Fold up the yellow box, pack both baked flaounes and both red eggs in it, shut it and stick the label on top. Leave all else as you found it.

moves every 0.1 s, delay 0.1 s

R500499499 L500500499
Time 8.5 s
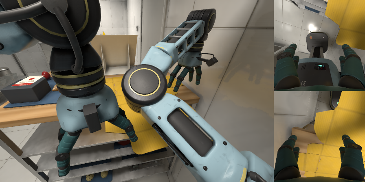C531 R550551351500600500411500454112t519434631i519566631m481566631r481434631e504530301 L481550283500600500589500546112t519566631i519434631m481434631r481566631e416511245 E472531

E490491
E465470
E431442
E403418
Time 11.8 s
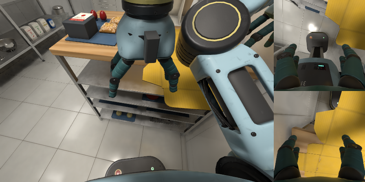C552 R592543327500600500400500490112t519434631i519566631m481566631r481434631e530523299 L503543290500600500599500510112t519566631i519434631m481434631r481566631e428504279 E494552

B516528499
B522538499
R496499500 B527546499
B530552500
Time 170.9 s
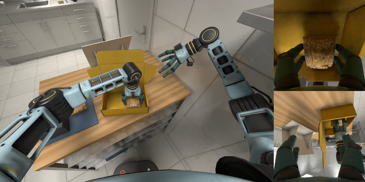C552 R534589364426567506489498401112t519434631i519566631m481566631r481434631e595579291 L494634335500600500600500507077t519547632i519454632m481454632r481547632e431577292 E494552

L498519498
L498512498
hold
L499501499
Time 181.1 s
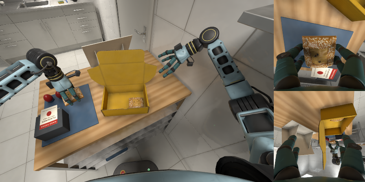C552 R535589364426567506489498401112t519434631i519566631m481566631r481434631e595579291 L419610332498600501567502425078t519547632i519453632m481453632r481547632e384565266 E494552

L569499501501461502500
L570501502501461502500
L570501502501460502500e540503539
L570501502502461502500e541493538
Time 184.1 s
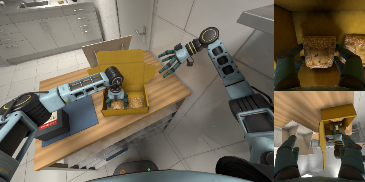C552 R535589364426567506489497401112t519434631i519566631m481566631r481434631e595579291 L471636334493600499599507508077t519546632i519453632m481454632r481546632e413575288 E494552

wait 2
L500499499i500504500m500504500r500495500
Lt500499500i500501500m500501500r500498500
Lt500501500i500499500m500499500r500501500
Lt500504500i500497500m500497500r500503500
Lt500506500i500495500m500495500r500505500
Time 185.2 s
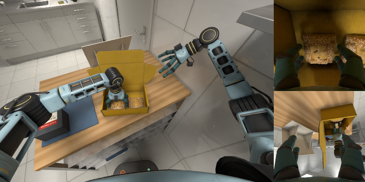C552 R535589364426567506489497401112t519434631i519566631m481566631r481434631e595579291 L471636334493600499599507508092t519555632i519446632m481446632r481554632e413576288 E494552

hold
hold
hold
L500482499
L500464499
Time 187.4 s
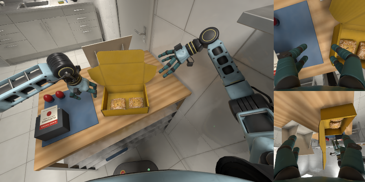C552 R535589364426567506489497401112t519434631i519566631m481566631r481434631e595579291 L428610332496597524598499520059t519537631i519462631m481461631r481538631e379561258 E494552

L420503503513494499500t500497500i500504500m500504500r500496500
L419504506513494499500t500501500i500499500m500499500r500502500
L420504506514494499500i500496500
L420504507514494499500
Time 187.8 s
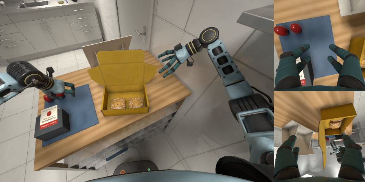C552 R535589364426567506489498401112t519434631i519566631m481566631r481434631e595579291 L400611334496592538596494526052t519534631i519466631m481466631r481533631e373557241 E494552

L421504506514494499500m500499500
L420504506514494499500
L424504506513494499500
L446503504509496500500
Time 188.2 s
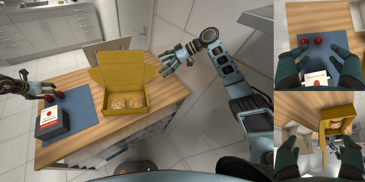C552 R535589364426567506489498401112t519434631i519566631m481566631r481434631e595579291 L373612337494585552594488531055t519536631i519464631m481464631r481536631e372553233 E494552

L473501502505497500500
L493500500
hold
hold
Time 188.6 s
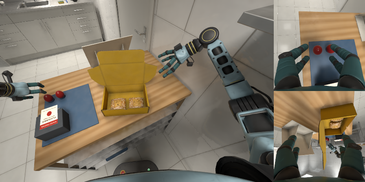C552 R535589364426567506489498401112t519434631i519566631m481566631r481434631e595579291 L362613339493582557593485533055t519536631i519464631m481464631r481536631e372553232 E494552

hold
hold
hold
L502499500
hold
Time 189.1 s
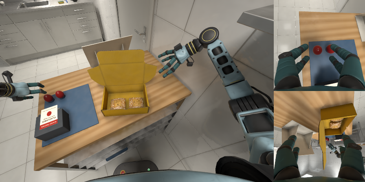C552 R535589364426567506489498401112t519434631i519566631m481566631r481434631e595579291 L363613339493582557593485533055t519536631i519464631m481464631r481536631e372553232 E494552

hold
hold
hold
L501518503
L501536506
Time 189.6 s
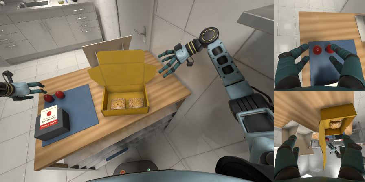C552 R535589364426567506489498401112t519434631i519566631m481566631r481434631e595579291 L363613339493582557593485533055t519536631i519464631m481464631r481536631e372553232 E494552

L500546508
L500542508
L500534506
L501526503
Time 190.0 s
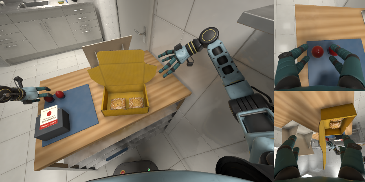C552 R535589364426567506489498401112t519434631i519566631m481566631r481434631e595579291 L363626341493582556593485533055t519536631i519464631m481464631r481536631e372558237 E494552

L501516500
hold
hold
hold
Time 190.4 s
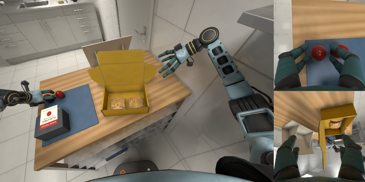C552 R535589364426567506489498401112t519434631i519566631m481566631r481434631e595579291 L363633343493582557593485533055t519536631i519464631m481464631r481536631e373561239 E494552

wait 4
L500499499
hold
hold
hold
Lt500488500i500512500m500512500r500488500
hold
Lt500488500i500512500m500512500r500488500
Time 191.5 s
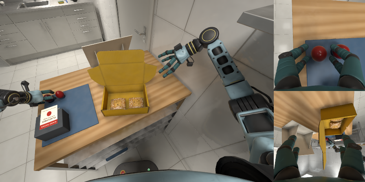C552 R535589364426567506489498401112t519434631i519566631m481566631r481434631e595579291 L362633343493582557593485533052t519533631i519466631m481466631r481534631e373561239 E494552

Lt500488500i500512500m500512500r500488500
Lt500500499i500502499m500502499r500498499
Lt500499499i500505498m500506498r500495498
Lt500499499i500504498m500509497r500494498
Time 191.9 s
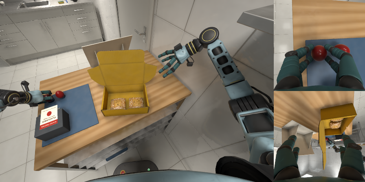C552 R535589364426567506489498401112t519434631i519566631m481566631r481434631e595579291 L362633343493582557593485533025t519520631i519479631m481475632r481522631e373561240 E494552

Lt500494499i500508498m500511498r500491498
Lt500495499i500506499m500510498
hold
hold
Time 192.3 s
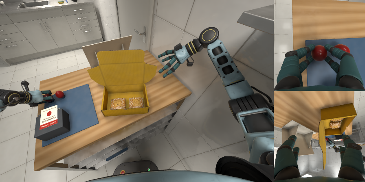C552 R535589364426567506489498401112t519434631i519566631m481566631r481434631e595579291 L362633343493582557593485533023t519520630i519481630m481477631r481521631e373561240 E494552

L501488499
L501476499
L501465499
L503460498
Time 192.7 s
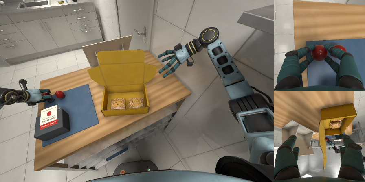C552 R535589364426567506489497401112t519434631i519566631m481566631r481434631e595579291 L362627342493582557593485533023t519520630i519481630m481477631r481522631e373559238 E494552

L509454498500501500500t500495499i500506498m500511497r500491497
L518452496i500508497m500512496r500489496
L535459494501502499500t500494498i500509497m500514496r500488496
L551471491501503499500
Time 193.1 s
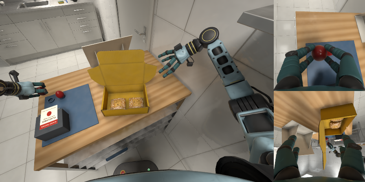C552 R535589364426567506489497401112t519434631i519566631m481566631r481434631e595579291 L366614342493582557593486532022t519520630i519482630m481477631r481521630e372555235 E494552

L563485488501504499500
L569494487501505499500
L571499487501505499500
L572501487501505499500
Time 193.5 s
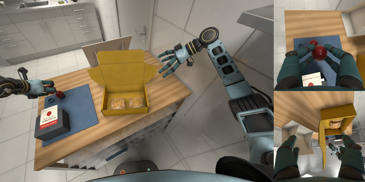C552 R535589364426567506489497401112t519434631i519566631m481566631r481434631e595579291 L389608338496581559595484527022t519520630i519482630m481477631r481521630e372553232 E494552

L572502487501504499500
L572501487502504498500
L572501489502505498500e503512524
L572501492501505498500
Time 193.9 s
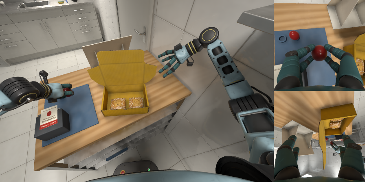C552 R535589364426567506489497401112t519434631i519566631m481566631r481434631e595579291 L414609334500580560596483523022t519520630i519482630m481477631r481521630e372556237 E494552

L571501499501505499500t500497500i500504499m500509498r500492498
L571501505501505499500
L571500511502505499500t499497499
L570500514502505499500t499496499r500492498
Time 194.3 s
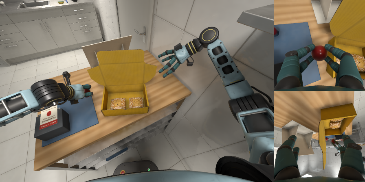C552 R535589364426567506489498401112t519434631i519566631m481566631r481434631e595579291 L438609335504579561597482517023t519520631i519481630m481477631r481521631e377564253 E494552

L570500516502504499500
L569500516501504499500m500511497
L570500516501504498500t500495498i500507498m500512496r500490497e545516552
L569501516502505499500t500494498i500508497m500513496r500489496
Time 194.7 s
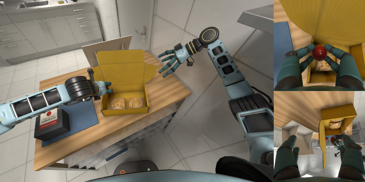C552 R535589364426567506489498401112t519434631i519566631m481566631r481434631e595579291 L459610340507579561597481513023t518520631i519481630m481477631r481521631e386571267 E494552

L569503517502504499500m500514496r500488496
L566508517502504499500t500494498
L555520517
L541533516
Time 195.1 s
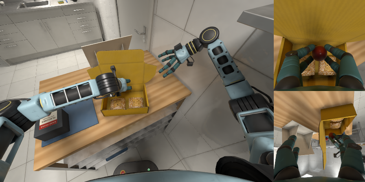C552 R534589364426567506489498401112t519434631i519566631m481566631r481434631e595579291 L485612347511577562598480508022t519520630i519482630m481477631r481521630e408576285 E494552

L524541513
L510542510
L502538506
L499532504
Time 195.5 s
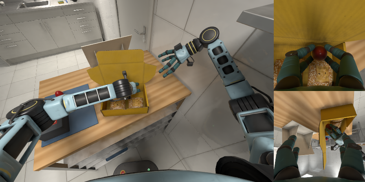C552 R534589364426567506489498401112t519434631i519566631m481566631r481434631e595579291 L492626351511577562598480507022t519520630i519482630m481477631r481521630e415582286 E494552

L498526502
L498521502
L498513500
Lt500495499i500506498m500512496r500491497
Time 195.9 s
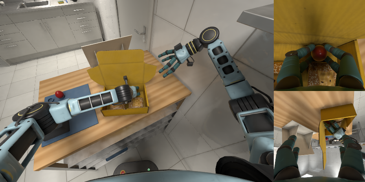C552 R534589364426567506489497401112t519434631i519566631m481566631r481434631e595579291 L492634352512577563598479507022t519520630i519482630m481477631r481521630e417584285 E494552

L498501499t500497499i500504499m500510497r500493498
hold
Lr500492498
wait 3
L498500499
hold
hold
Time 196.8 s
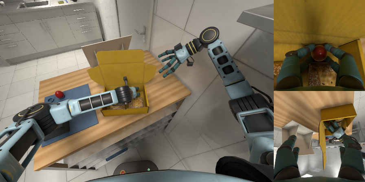C552 R534589364426567506489497401112t519434631i519566631m481566631r481434631e595579291 L491635352512577563598479507023t519520630i519482630m481477631r481522631e416585284 E494552

hold
Lt500497499i500503499m500507498r500494498
Lt500499500i500501500m500502500r500498500
Lt500501500i500499500m500499500r500501500
Lt500503500i500497500m500497500r500503500
Lt500505500i500495500m500495500r500505500
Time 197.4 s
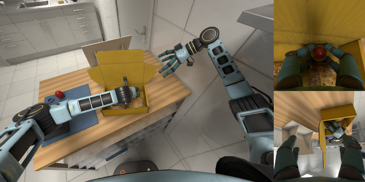C552 R534589364426567506489497401112t519434631i519566631m481566631r481434631e595579291 L491635352512577563598479507025t519521630i519480630m481476631r481523631e416585284 E494552

Lt500509501i500489501m500492500r500509500
Lm500495500r500507500
hold
hold
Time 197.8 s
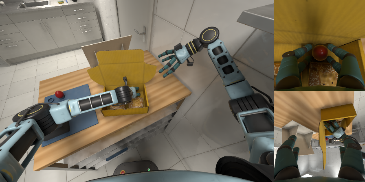C552 R534589364426567506489497401112t519434631i519566631m481566631r481434631e595579291 L491635352512577563598479507043t519530631i519471631m481469631r481530631e416585284 E494552

hold
hold
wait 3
L497474492t500505500i500495500m500495500r500505500
L492450484500499500500
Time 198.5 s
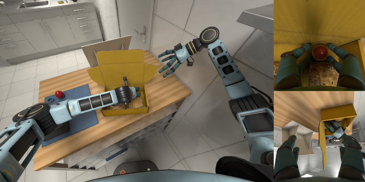C552 R534589364426567506489497401112t519434631i519566631m481566631r481434631e595579291 L491633352512577563598479507047t519532631i519469631m481468631r481532631e416584284 E494552

L481436478500498501500i500495500
L468441476499496502500
L451457477498495503500
L437474479498493503500
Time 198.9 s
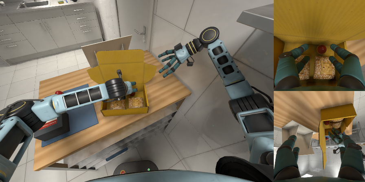C552 R534589364426567506489497401112t519434631i519566631m481566631r481434631e595579291 L484615346509577563598480510055t519535631i519464631m481465631r481536631e409579284 E494552

L428487480497493504500
L424493481497492504500
L424496480497492504500
L424497480497492504500
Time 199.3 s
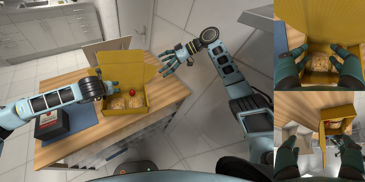C552 R535589364426567506489497401112t519434631i519566631m481566631r481434631e595579291 L460610339502579561597484518055t519535631i519464631m481465631r481536631e393573274 E494552

L424497482498492504500
L423497485497492505500
L423499491497492505500
L423500498497492504500
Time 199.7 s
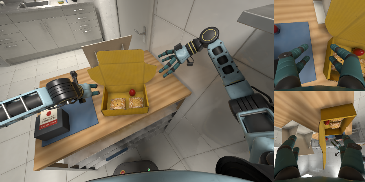C552 R535589364426567506489498401112t519434631i519566631m481566631r481434631e595579291 L431609334491581558595490528055t519535631i519464631m481465631r481536631e377564253 E494552

L424502508498492504500
L424503515498492504500
L425504520498492504500
L426505521498492504500
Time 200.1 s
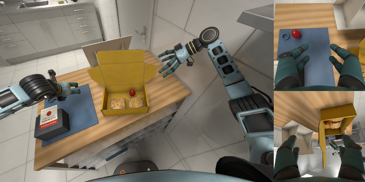C552 R535589364426567506489498401112t519434631i519566631m481566631r481434631e595579291 L405611338483582555593495537055t519535631i519464631m481465631r481536631e373559243 E494552

L426505522498492504500
L431505521498493504500e501498506
L452503514499495503500
L475501507
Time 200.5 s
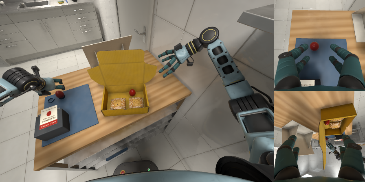C552 R535589364426567506489498401112t519434631i519566631m481566631r481434631e595579291 L381613346476583551590499544055t519535631i519464631m481465631r481536631e374559244 E494552

hold
hold
L502499499501500501500
hold
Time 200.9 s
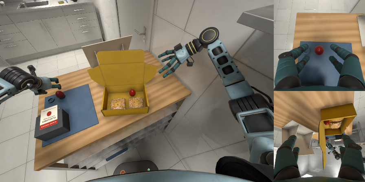C552 R535589364426567506489498401112t519434631i519566631m481566631r481434631e595579291 L379613346474582551589500545055t519535631i519464631m481465631r481536631e373559244 E494552

hold
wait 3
L502499499
hold
hold
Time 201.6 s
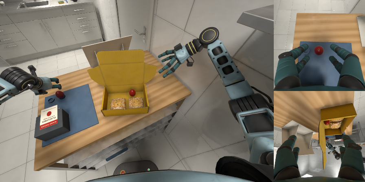C552 R535589364426567506489498401112t519434631i519566631m481566631r481434631e595579291 L379613346474582551589500545055t519535631i519464631m481465631r481536631e374559244 E494552

hold
L499518502
L497536505
L496545507
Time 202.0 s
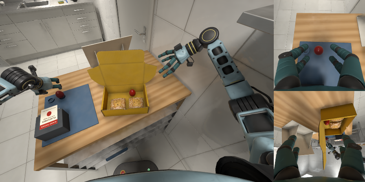C552 R535589364426567506489498401112t519434631i519566631m481566631r481434631e595579291 L379614347474582551589500545055t519535631i519464631m481465631r481536631e374559245 E494552

L496541506
L497533504
L499526502
L500517500
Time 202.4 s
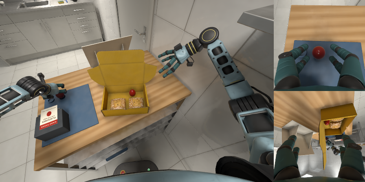C552 R535589364426567506489498401112t519434631i519566631m481566631r481434631e595579291 L378630349474582551589500545055t519535631i519464631m481465631r481536631e376565249 E494552

hold
hold
hold
hold
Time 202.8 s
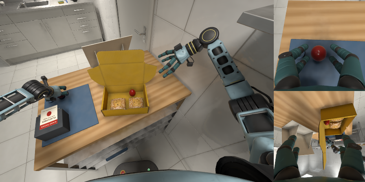C552 R535589364426567506489498401112t519434631i519566631m481566631r481434631e595579291 L378633349474582551589500545055t519535631i519464631m481465631r481536631e376566249 E494552

Lt500488500i500512500m500512500r500488500
hold
Lt500488500i500512500m500512500r500488500
Lt500488500i500513500m500513500r500488500
Lt500494500i500506500m500499500r500490500
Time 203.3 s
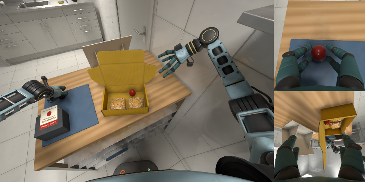C552 R535589364426567506489498401112t519434631i519566631m481566631r481434631e595579291 L378633349474582551589500545031t519523631i519475631m481475631r481524631e376566249 E494552

Lt500494500i500506500r500501500
Lt500498499i500504499m500507498r500496499
Lt500495498i500510497m500515496r500491497
Lt500495498i500511496m500516496r500489497
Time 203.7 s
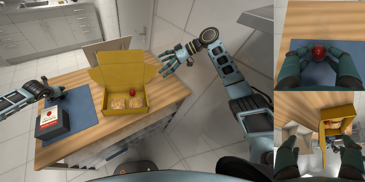C552 R535589364426567506489498401112t519434631i519566631m481566631r481434631e595579291 L378633350474582551589500545023t519518632i519479632m481474632r481522631e376566249 E494552

Li500511496r500489496
Li500509497m500512497
hold
hold
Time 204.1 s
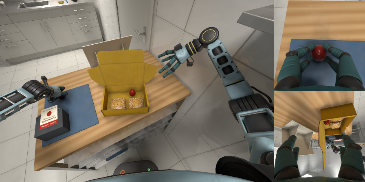C552 R535589364426567506489498401112t519434631i519566631m481566631r481434631e595579291 L378633349474582551589500545020t519517631i519481631m481477631r481521631e376566249 E494552

L501488499r500490497
L501476500
L500463499
L502456498
L511450495500501499500t499494498i500509497m500513497r500488497
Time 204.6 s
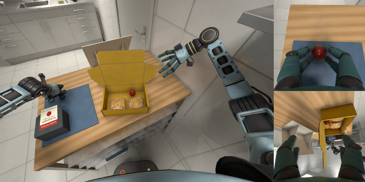C552 R535589364426567506489497401112t519434631i519566631m481566631r481434631e595579291 L378625349474582551589500545020t519517631i519481631m481477631r481521631e375562247 E494552

L523449491500502499500t499493497i500511496m500514496r500487496
L540461484501505498500t499492497i500512496m500515495r500486495
L554477479502507497500
L563490475502509496500
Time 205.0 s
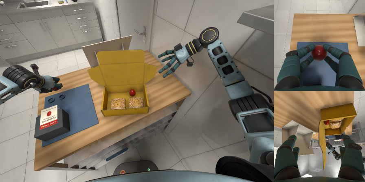C552 R535589364426567506489497401112t519434631i519566631m481566631r481434631e595579291 L384611347476582552590499543019t519517631i519481631m481477631r481521631e374559245 E494552

L566497474502509495500
L567501474502509495500
L568502475502509495500
L569502480502510495500
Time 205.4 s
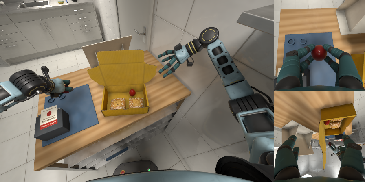C552 R535589364426567506489497401112t519434631i519566631m481566631r481434631e595579291 L406608339485581557594494534019t519517630i519481631m481477631r481521631e373559243 E494552

L571502486502510495500e508513524
L571502498502510495500e513516536
L570502509502509495500t500496499i500508498m500511497r500490498
L569502516502509495500i500509497m500512496r500490497
